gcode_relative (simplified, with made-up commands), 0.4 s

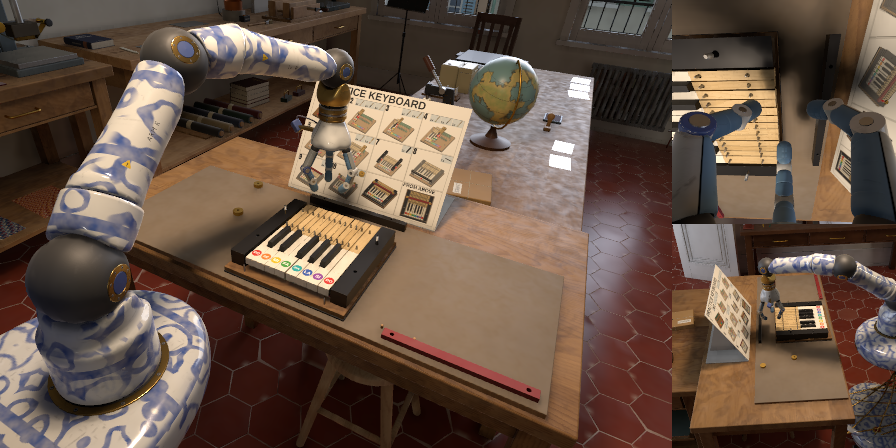R 614 -53 117, -4 -1 -100, 85 -52 -3, 53, tips 0 -34 147, 30 17 146, -30 18 146. Base. Camera -170 -461 585, 75 37 -55, 47 -88 5

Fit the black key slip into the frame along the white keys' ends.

G91 G1 X61.0 Y-27.1 Z-24.2 A0.8 B-1.4 C26.5 S53.0
